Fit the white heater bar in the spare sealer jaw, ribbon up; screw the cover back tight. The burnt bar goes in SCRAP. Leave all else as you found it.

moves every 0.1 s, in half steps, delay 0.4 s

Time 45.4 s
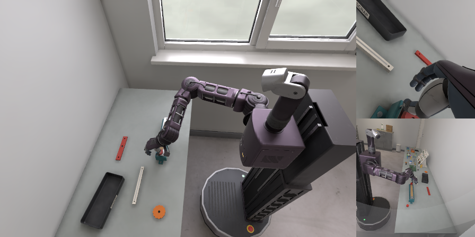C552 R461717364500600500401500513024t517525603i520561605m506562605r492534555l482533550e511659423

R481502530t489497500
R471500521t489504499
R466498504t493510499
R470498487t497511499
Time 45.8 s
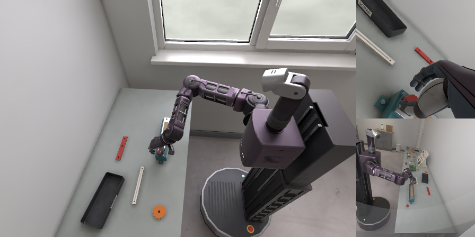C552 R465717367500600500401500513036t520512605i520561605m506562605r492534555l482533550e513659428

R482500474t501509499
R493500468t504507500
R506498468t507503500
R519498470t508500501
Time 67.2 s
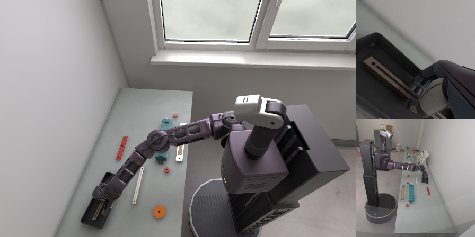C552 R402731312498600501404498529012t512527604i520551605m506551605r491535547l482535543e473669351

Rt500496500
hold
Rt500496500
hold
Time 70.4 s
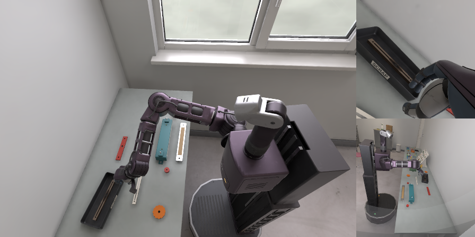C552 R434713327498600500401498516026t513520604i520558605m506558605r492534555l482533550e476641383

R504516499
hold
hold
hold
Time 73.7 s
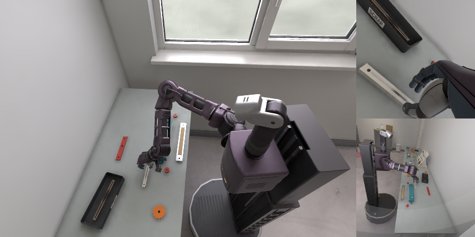C552 R450728350500600500401500512022t513521604i520556605m506556605r492534556l482533550e484648404

Rt500503500i500495500m500495500
Rt500501500i500499500m499500500
Rt500506499i499498499m499499499r500500499l500500499
R501500499t501511497i499497498m499497498r500500497l501500498
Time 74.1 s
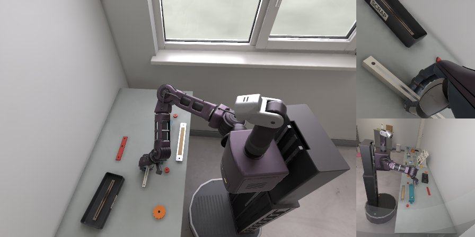C552 R450732349500600500401500512014t513525604i520551606m506551605r492534556l482533550e483651403

Rt501512496i499495498m500495498
R501496499t501512496i499493498m500494498l501500498
R501488499t501511497r500500498l501500498
R501478499r500500498
R500468497r500500498l500500498
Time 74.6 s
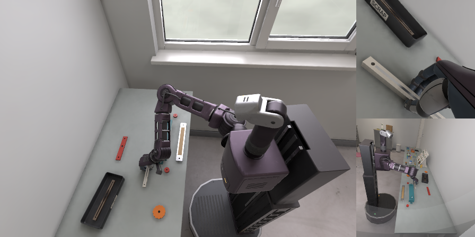C552 R450732349500600500401500512012t513526604i520551605m505551605r492534553l482533548e483651403

R500454497500496500500
R499438499500492500500i499494498r500500498l500500498e516454512
R490422498500486500500e524448521
R474412501500482500500e531460531
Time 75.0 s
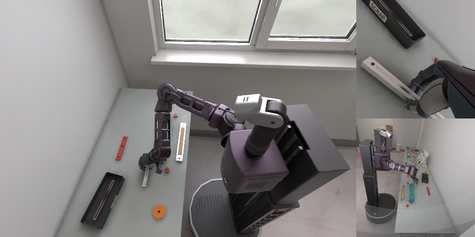C552 R450728350500600500401500512012t513526604i520550605m505550605r492533551l483533547e484649404

R456426502500478500500r500501498l500501498
R440456505500480500500
R443484503500486500500
R466496501
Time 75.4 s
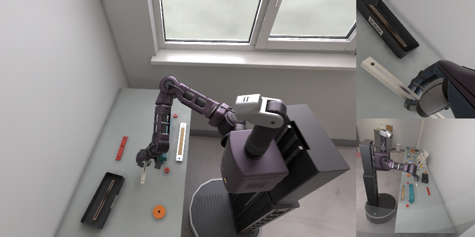C552 R447713350500600500400500502012t513526604i520550605m505550605r492533549l482533545e488641408

hold
Rr500501499l500501500
R504500499
B499499499
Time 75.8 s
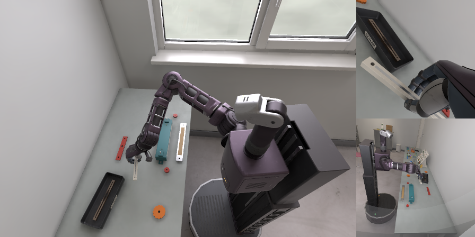C552 R438709351500600500400500494012t513526604i520550605m505550605r492534548l482534543e489639409

B493494494
Rr499501500 B482485483
R505496503 B470475472
B462467464
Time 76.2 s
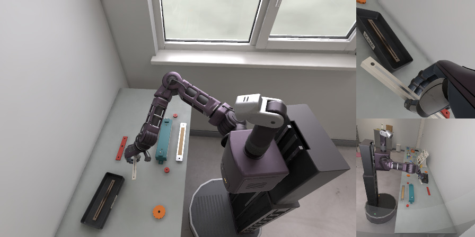C552 R438710351500600500400500494012t513526604i520550605m505550605r492535547l482535543e489640409

B458464461
B459465462
B465471467
B476480476
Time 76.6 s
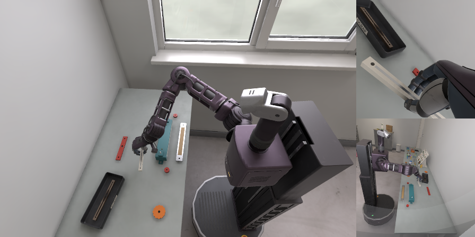C552 R451709370500600500400500501012t513526604i520550605m505550605r491536547l482535543e506639425

B488490488
hold
hold
hold
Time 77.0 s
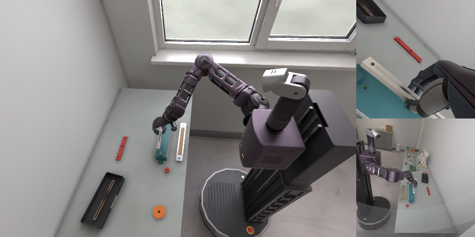C552 R472709396500600500401500511012t513526604i520550605m505550605r491536547l482535543e530640443

hold
hold
hold
hold
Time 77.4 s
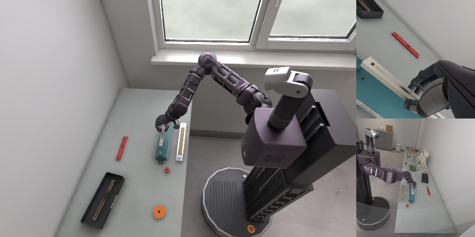C552 R471710395500600500401500511012t513526604i520550605m505550605r491536547l482535543e531640444

R500516494
R500532492501502501500
R502542493
R500538494
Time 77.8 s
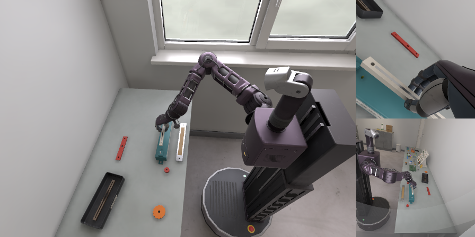C552 R471710396500600500401500511012t513526604i520550605m505550605r491536547l482535543e531640444

R502532496
R502524496
R503522497
R501518499
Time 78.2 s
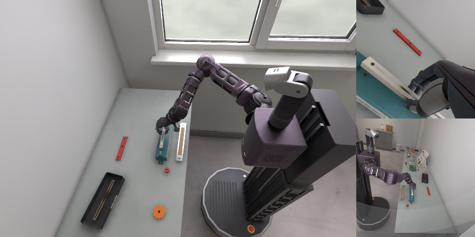C552 R471717395500600501401500512012t513526604i520550605m505550605r491536547l482535543e529644443

R501512499
hold
hold
Rt501509497i499496498m500496498
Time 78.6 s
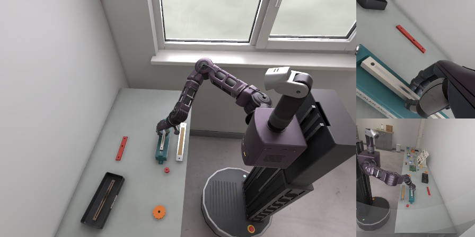C552 R471721395500600500401500512012t513526604i520550605m505550605r491536547l482535543e528647443

Rt500503499i500499499m500499499
Rt500499500i500501500m500501500
Rt500497500i500503500m500503500
Rt500495500i500505500m500505500
Rt500493500i500508500m500508500r500500501l500500501
Rt500497500i500506500m500506500r500498505l500498505
Rr500499504
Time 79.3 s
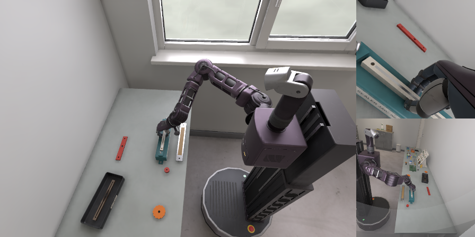C552 R471722395500600500401499512016t512524604i520552605m505552605r491536547l482535543e528648443

R501496499l500499502
R501486499r500500502l501500501
R504472499t500494500i500506500m500506500l501500501e506476500
R520456495t500490500i500510500m500510500l501499502
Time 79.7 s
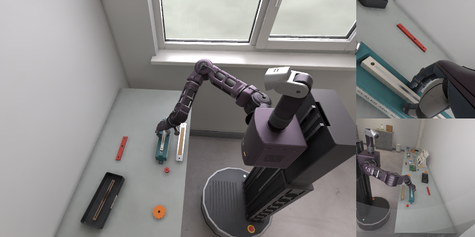C552 R471722395500600500401499512027t512519604i520558605m505559605r491534551l481533547e528648443

R544450492r500500502l500500501
R574462490l500500502
R594484488r500500502
R598518487e521514524
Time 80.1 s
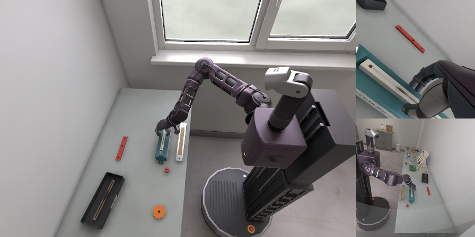C552 R472717395499600500401499512035t512516604i520563605m505564605r491534553l482533548e529644443

R587546489500498497500e508530512
R557562492e497540505
R530562495e490542498
R510540496
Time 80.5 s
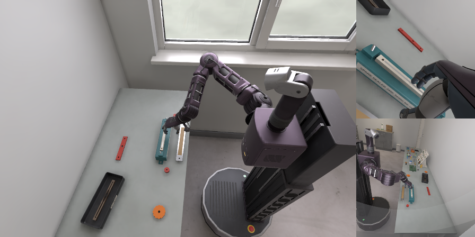C552 R488714393499600501401499512046t512510604i520568605m505569605r491534555l482533550e535643448

hold
hold
hold
hold
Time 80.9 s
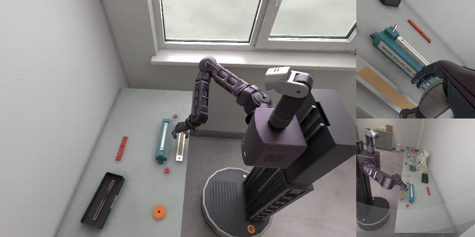C552 R496725392500600500401500511046t512510604i520568605m505569605r491534555l482533550e533650448

hold
R499498499
hold
hold
R500500497
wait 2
